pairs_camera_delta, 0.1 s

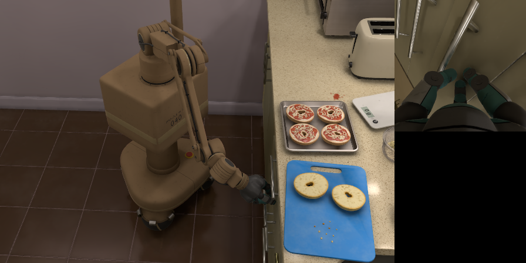R 260 243 1808, 78 49 38, 62 -54 -57, 17, tips 0 -18 120, 15 9 123, -18 10 123. Camera 2094, -3 -74 -68

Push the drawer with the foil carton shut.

position x=+16 y=+0 z=+0 rotation rx=+0.0 ry=-0.1 rz=-0.2 grip=-1 thumb thumb_x=+0 thumb_y=+0 thumb_z=+0 index index_x=-1 index_y=+0 index_z=+0 middle middle_x=+1 middle_y=+0 middle_z=-1
